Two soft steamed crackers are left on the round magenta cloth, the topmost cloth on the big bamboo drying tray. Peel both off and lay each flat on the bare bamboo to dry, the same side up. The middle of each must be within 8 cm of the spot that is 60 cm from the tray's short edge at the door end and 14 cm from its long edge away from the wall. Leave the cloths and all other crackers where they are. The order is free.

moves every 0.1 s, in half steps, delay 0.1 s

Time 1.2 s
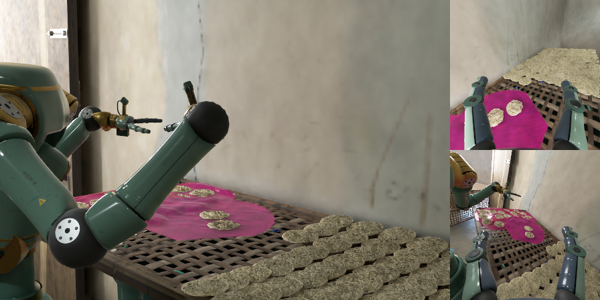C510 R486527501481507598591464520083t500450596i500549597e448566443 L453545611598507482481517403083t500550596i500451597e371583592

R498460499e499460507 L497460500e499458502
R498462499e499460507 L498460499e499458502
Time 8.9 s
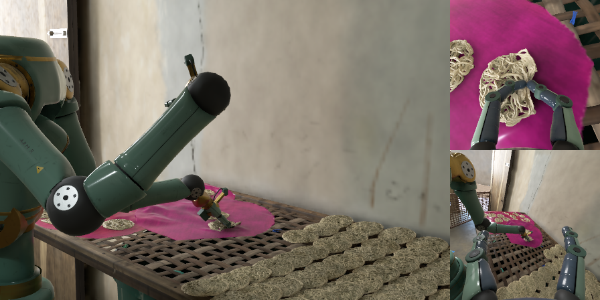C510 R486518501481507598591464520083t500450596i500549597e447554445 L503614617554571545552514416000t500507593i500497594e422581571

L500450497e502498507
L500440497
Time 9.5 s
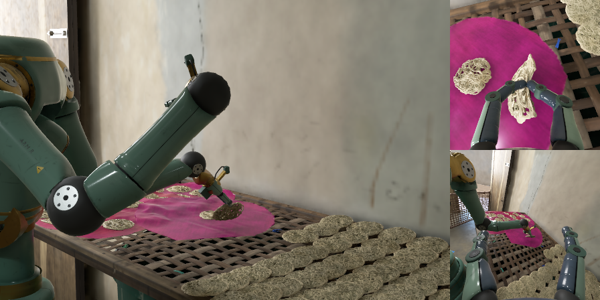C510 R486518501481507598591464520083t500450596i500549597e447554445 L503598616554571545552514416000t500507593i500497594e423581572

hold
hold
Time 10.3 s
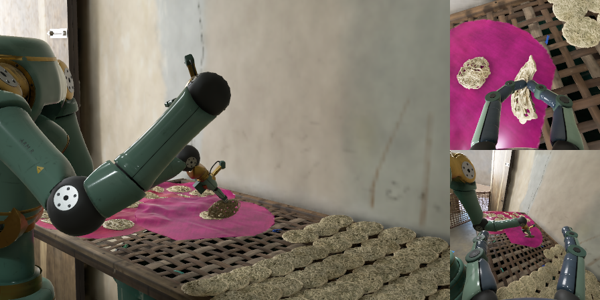C510 R486518501481507598591464520083t500450596i500549597e447554445 L498595607557572538542514410000t500507593i500497594e416583568

L447500410499532504500e434512482
L447500407499534504500
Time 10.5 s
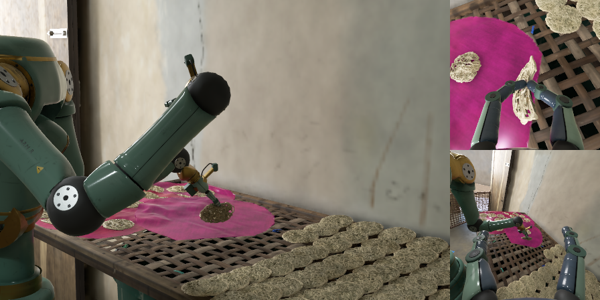C510 R486518501481507598591464520083t500450596i500549597e447554445 L495595600560573533534515407000t500508593i500497594e412584567

L448500406499536504500
L448500406498534506500
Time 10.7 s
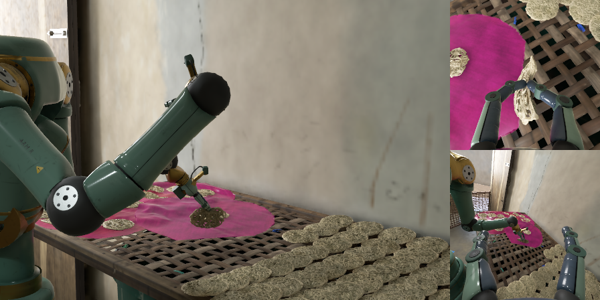C510 R486518501481507598591464520083t500450596i500549597e447554445 L489595589562574525522515403000t500508593i500497594e404585565

L447500407498534506500
L448502408499534504500e445494488
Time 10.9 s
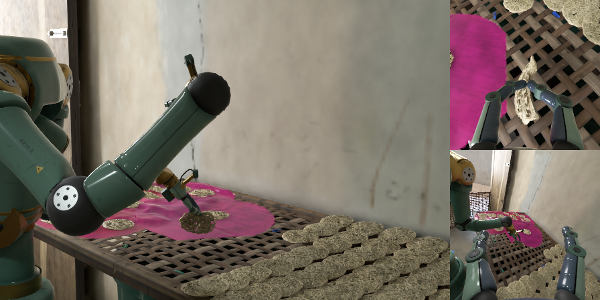C510 R486518501481507598591464520083t500450596i500549597e447554445 L483595579563575517509515401000t500508593i500497594e398585562

L452508411499534504500
L462524420499524502500
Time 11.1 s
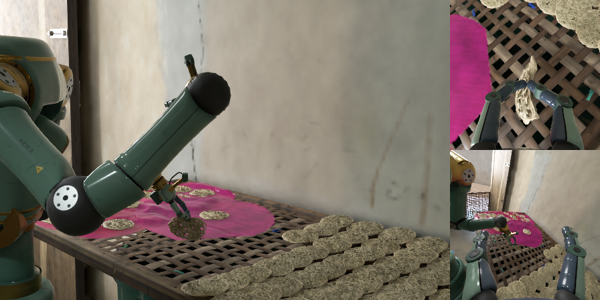C510 R486518501481507598591464520083t500450596i500549597e447554445 L476596566564577506492514401000t500508593i500497594e388584560

L473540432499512502500
L482550444
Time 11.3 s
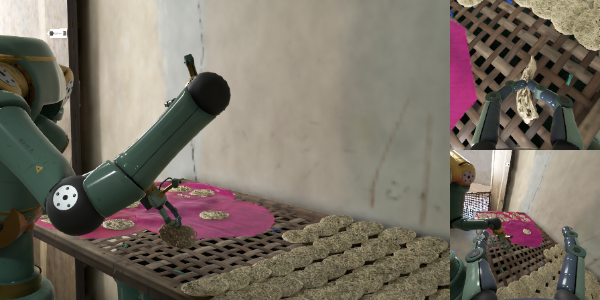C510 R486518501481507598591464520083t500450596i500549597e447554445 L473598560563577502486514402000t500508593i500497594e386584559

L488552454500502500500
L492546462
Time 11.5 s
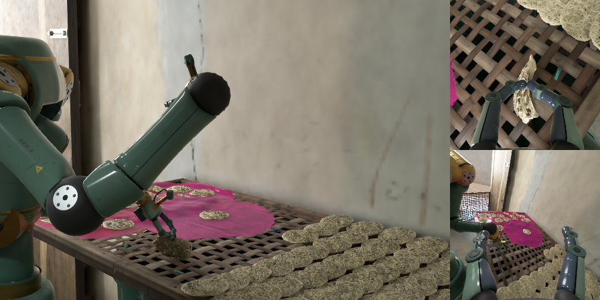C510 R486518501481507598591464520083t500450596i500549597e447554445 L471605552563578500484514402000t500508593i500497594e381582554

L493538471e496500499
L495530478e500502513
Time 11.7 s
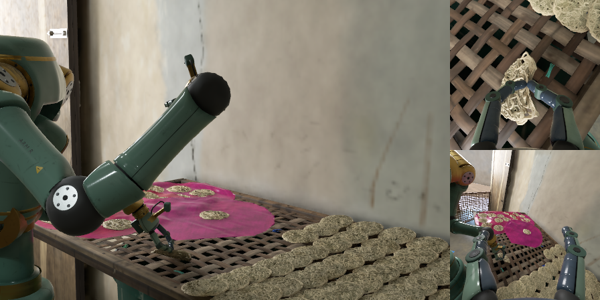C510 R486518501481507598591464520083t500450596i500549597e447554445 L471610548563578500483514402000t500508593i500497594e381582553

L497524485e501502511
L496512492
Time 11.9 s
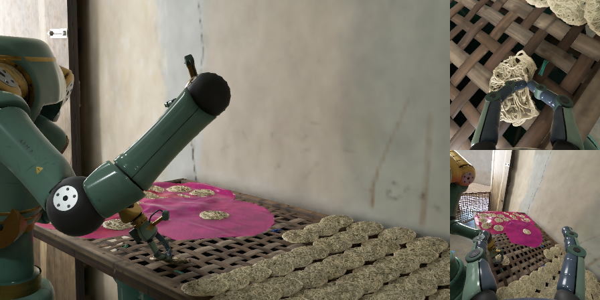C510 R486518501481507598591464520083t500450596i500549597e447554445 L470613546563578500483514402000t500508593i500497594e381582554

hold
hold
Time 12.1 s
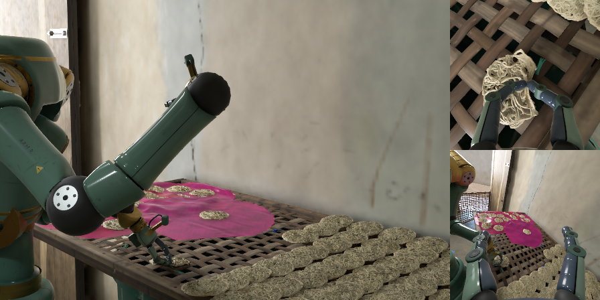C510 R486518501481507598591464520083t500450596i500549597e447554445 L470614545563578500483514402000t500508593i500497593e380582554

hold
L497500500t500480486i500529473
L498500499t500491495i500515490
L498498496t500507502i500492502
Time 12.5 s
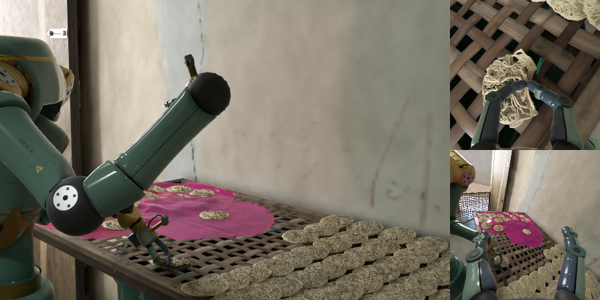C510 R486518501481507598591464520083t500450596i500549597e447554445 L470614545563578500483514402000t500508593i500497594e380582554

L498496496t500512503i500483503
L498486499t500514503i500480503
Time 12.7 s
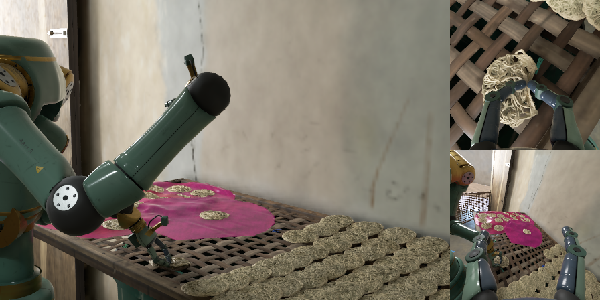C510 R486518501481507598591464520083t500450596i500549597e447554445 L470614544563578500483514402001t500509593i500497594e380582554

L499474502t500509502i500486502
L499458502t500502500i500495500e506502505
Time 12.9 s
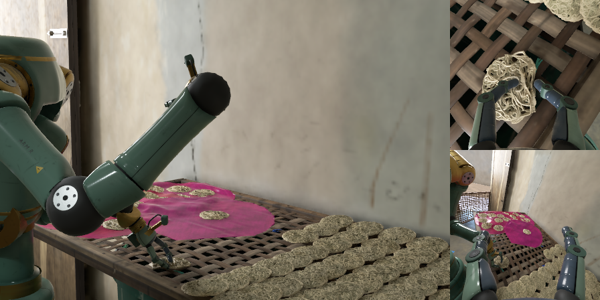C510 R486518501481507598591464520083t500450596i500549597e447554445 L470612544563578500483514402027t500520596i500482597e380582553

L501444506t500499500e512504510
L506442528500492500500i500501500e518506510
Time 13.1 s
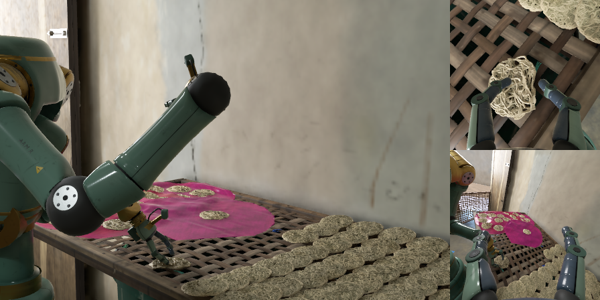C510 R486518501481507598591464520083t500450596i500549597e447554445 L470608544563578500483514402032t500522597i500479597e381582554

L512450554500484497500e522508511
L518470579500480497500
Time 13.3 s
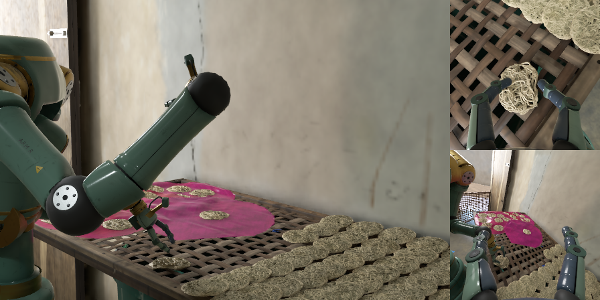C510 R486518501481507598591464520083t500450596i500549597e447554445 L471602546563578502485514402030t500520596i500479597e382582555

L522490593501476496500
L522502599503474497500
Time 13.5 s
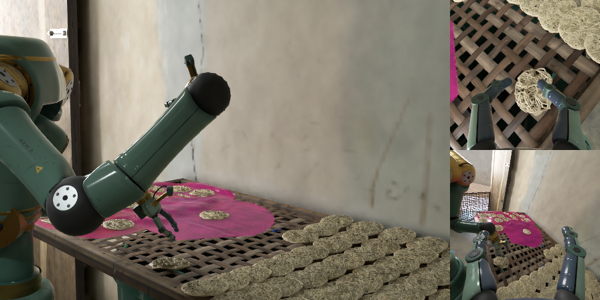C510 R486518501481507598591464520083t500450596i500549597e447554445 L474599557564577508495514401029t500520596i500480597e386584558

L522504599503472497500
L524502600501472496500e533506532
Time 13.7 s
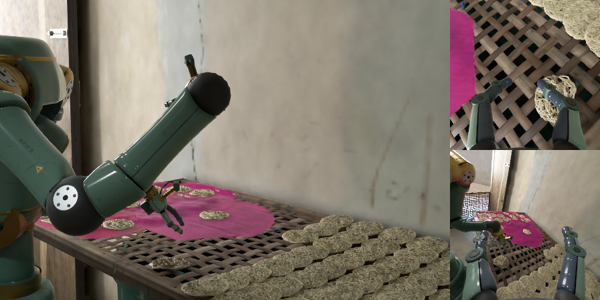C510 R486518501481507598591464520083t500450596i500549597e447554445 L476599565564576513503515401029t500520596i500480597e388584559

L524502600501474496500
L524504600501474496500
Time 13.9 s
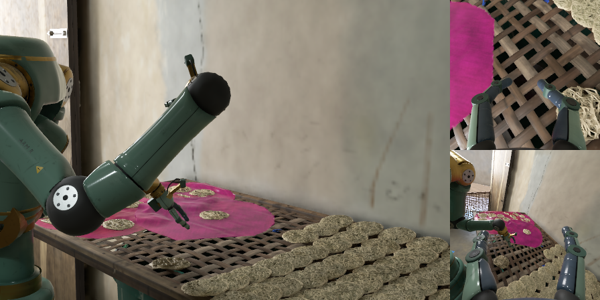C510 R486518501481507598591464520083t500450596i500549597e447554445 L479599576563575520513515402029t500520596i500480597e391585562

L522504599500474497500
L522502599501474498500
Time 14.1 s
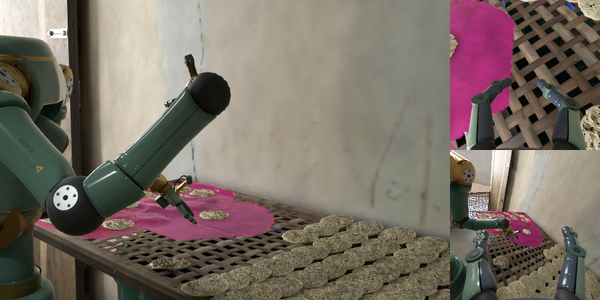C510 R486518501481507598591464520083t500450596i500549597e447554445 L482600590561574528526515404029t500520596i500480597e397585567

L524502597503472497500e545498534
L524502597501472496500
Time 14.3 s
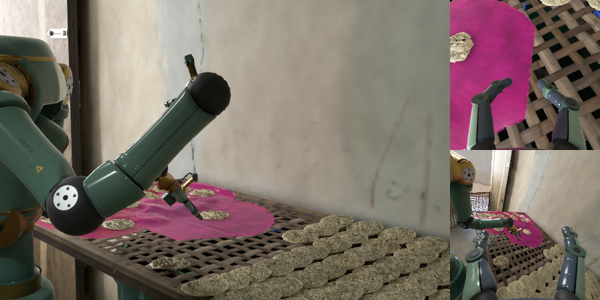C510 R486518501481507598591464520083t500450596i500549597e447554445 L485600600559574534535515408029t500520596i500480597e402585570

L522502599501474496500
L524502597503474497500
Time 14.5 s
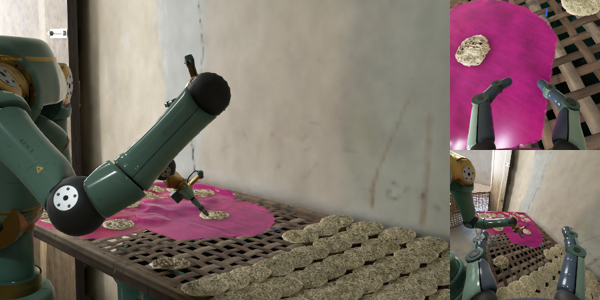C510 R486518501481507598591464520083t500450596i500549597e447554445 L488601611556573540545514412029t500520596i500480597e407584574

L522502596503474497500
L522502590501476496500
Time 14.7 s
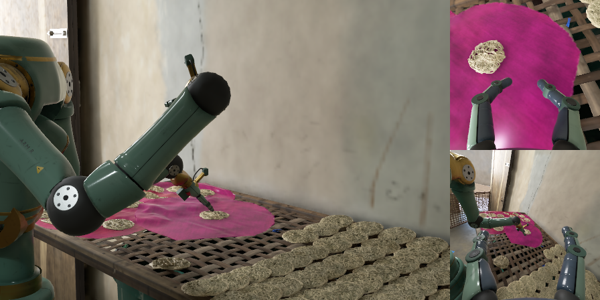C510 R486518501481507598591464520083t500450596i500549597e447554445 L491601622552572546553515417029t500520596i500480597e413583577

L519500581501478496500
L515500564501482498500e539478532
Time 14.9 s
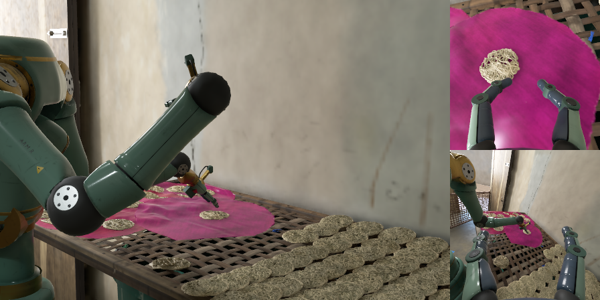C510 R486518502481507598591464520083t500450596i500549597e447554445 L493602632549571551561514422029t500520596i500480597e418580581

L510500547501486498500
L506498528
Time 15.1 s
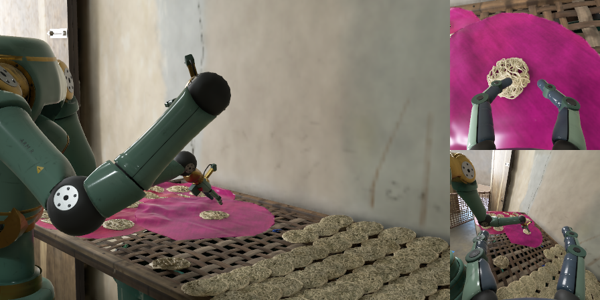C510 R486518502481507598591464520083t500450596i500549597e447554445 L494602637547570553565514425029t500520596i500480597e420579582

L501498508500498500500
hold
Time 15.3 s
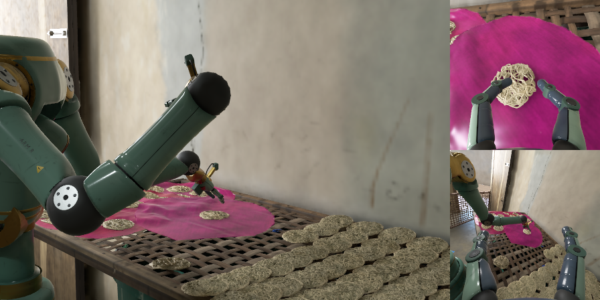C510 R486518502481507598591464520083t500450596i500549597e447554445 L495602641546570555567514427029t500520596i500480597e422578584

hold
hold
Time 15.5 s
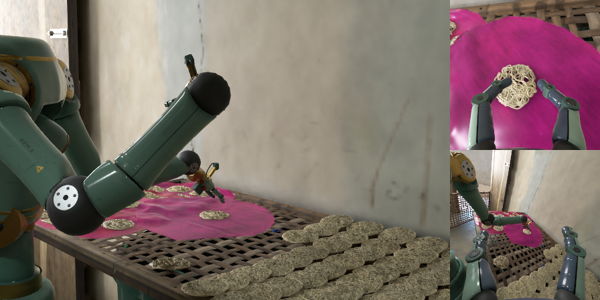C510 R486518502481507598591464520083t500450596i500549597e447554445 L495602640545570555567514427029t500520596i500480597e422578584

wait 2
L497498497
hold
L498498499
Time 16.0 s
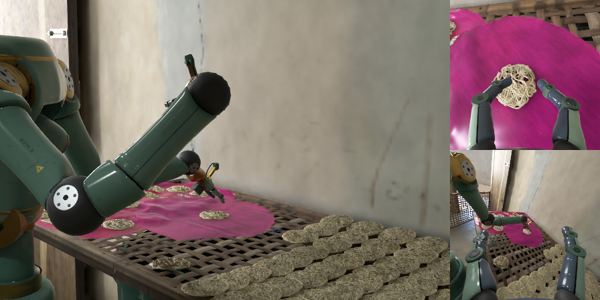C510 R486518502481507598591464520083t500450596i500549597e447554445 L495602640545570555567514427029t500520596i500480597e422578584

hold
L500500500
L500514500
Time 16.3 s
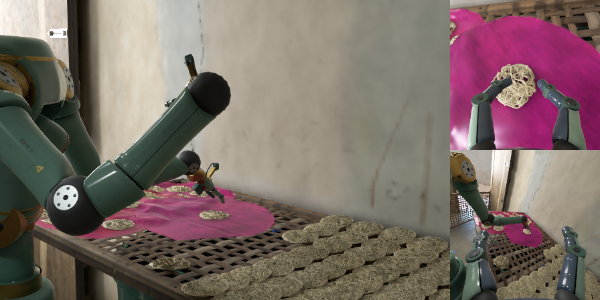C510 R486518502481507598591464520083t500450596i500549597e447554445 L495602640545570555567514427029t500520596i500480597e422578584

L502528501
L502536504
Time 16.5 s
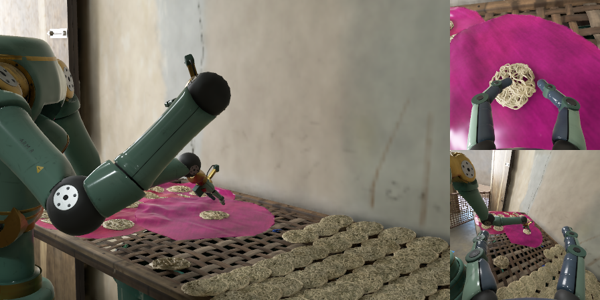C510 R486518502481507598591464520083t500450596i500549597e447554445 L496605640545570555567514427029t500520596i500480597e422578584

L502538504
L502536504
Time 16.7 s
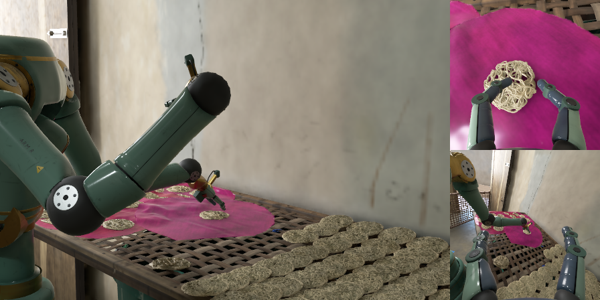C510 R486518502481507598591464520083t500450596i500549597e447554445 L496608641545570555567514427029t500520596i500480597e423578584

L502530501
L502522501
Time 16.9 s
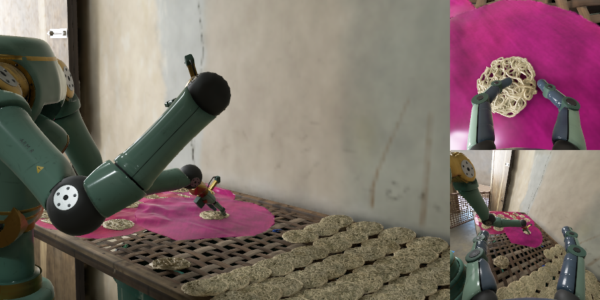C510 R486518502481507598591464520083t500450596i500549597e447554445 L497613641545570555567514427029t500520596i500480597e424577584

L500516500
L499508502
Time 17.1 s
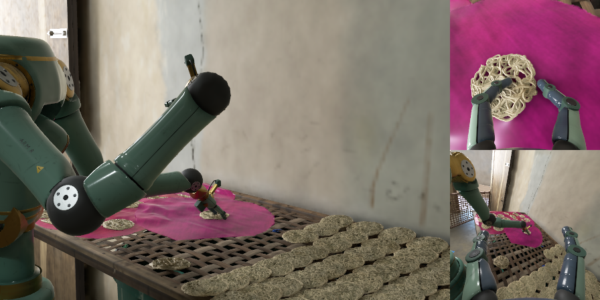C510 R486518502481507598591464520083t500450596i500549597e447554445 L497614641545570555567514427029t500520596i500480597e424577584

hold
hold
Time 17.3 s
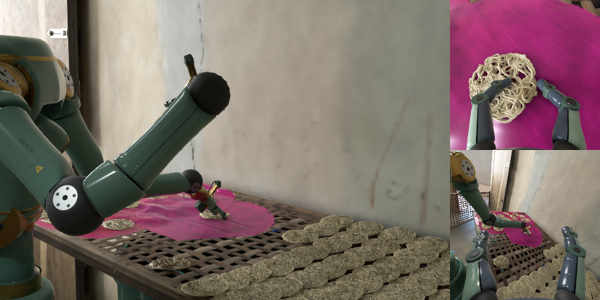C510 R486518501481507598591464520083t500450596i500549597e447554445 L497615641546570555567514427029t500520596i500480597e425577584

Lt500495500i500505500
L497504500
Lt500495500
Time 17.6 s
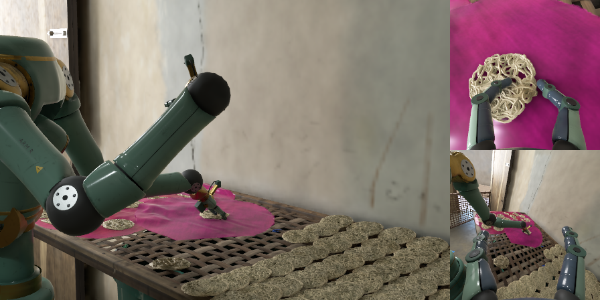C510 R486518501481507598591464520083t500450596i500549597e447554445 L497615641546570555567514427028t500519596i500480597e425577584

Lt500495500i500505500
L497502500498498499500t500495500
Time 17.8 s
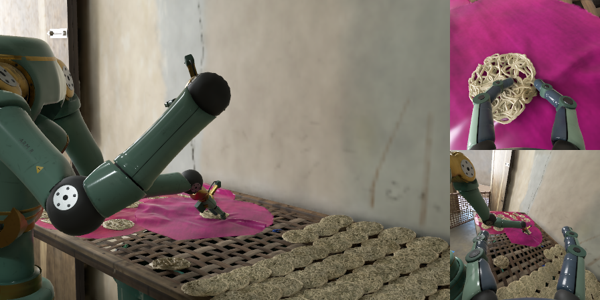C510 R486518501481507598591464520083t500450596i500549597e447554445 L497615641546570555567514427023t500516596i500482597e425577584

Lt500495500i500505500
Lt500494500i500505500
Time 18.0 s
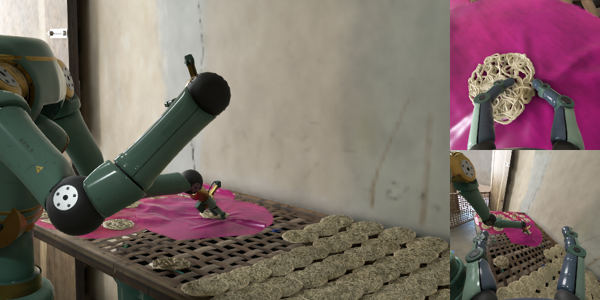C510 R486518501481507598591464520083t500450596i500549597e447554445 L497615642545570555567514427020t500514597i500483597e425577584

Lt500494500i500505500
Lt500493499i500505500
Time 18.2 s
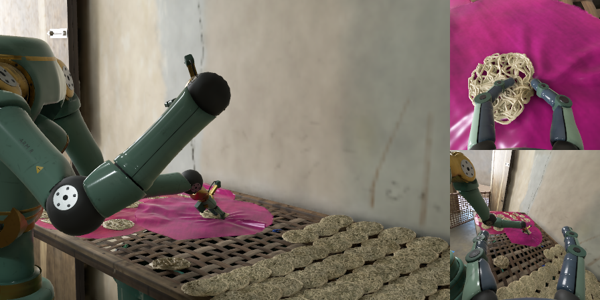C510 R486518501481507598591464520083t500450596i500549597e447554445 L497615641545570556568513428018t500512597i500483597e425577584

Lt500493499i500501500
Lt500493499
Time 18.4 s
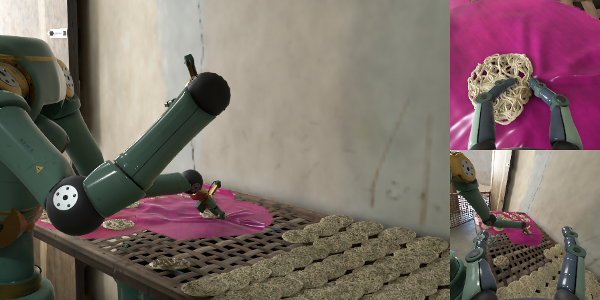C510 R486518501481507598591464520083t500450596i500549597e447554445 L497615641545570556568513428015t500509597i500483597e425577584

Lt500493499
Lt500493499
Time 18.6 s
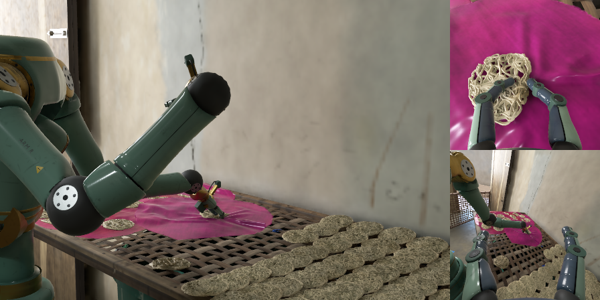C510 R486518501481507598591464520083t500450596i500549597e447554445 L497615641545570556568513428013t500506597i500482597e425577584

L497502500t500496498i500503499
Lt500490495i500514496
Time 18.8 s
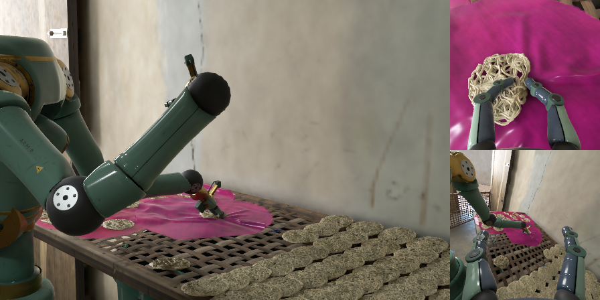C510 R486518501481507598591464520083t500450596i500549597e447554445 L497615641546570555568513428012t500505598i500482597e425577584

Lt500490494i500516495
Lt500490494i500517494
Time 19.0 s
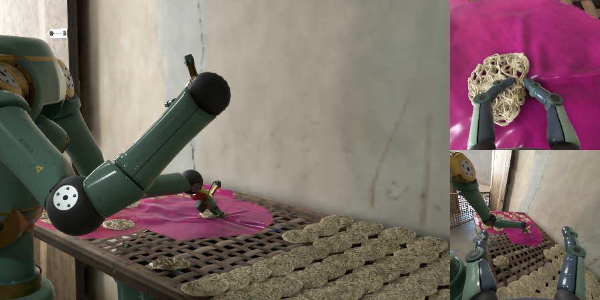C510 R486518501481507598591464520083t500450596i500549597e447554445 L497615641545570555568513428007t500502596i500484596e425577584

Lt500491495i500516494
Lt500492495i500517493
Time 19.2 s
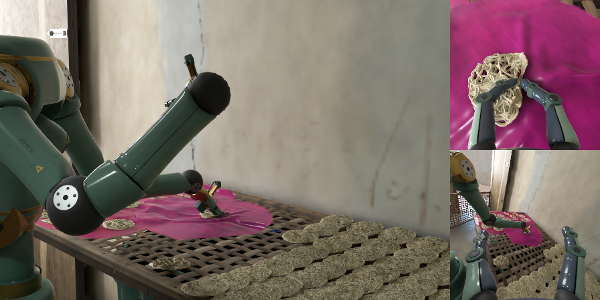C510 R486518501481507598591464520083t500450596i500549597e447554445 L497615642545570555568513428002t500499595i500486596e425577584

Lt500492495i500517493
L498494499t500491495i500519492
L498484499t500490494i500520491
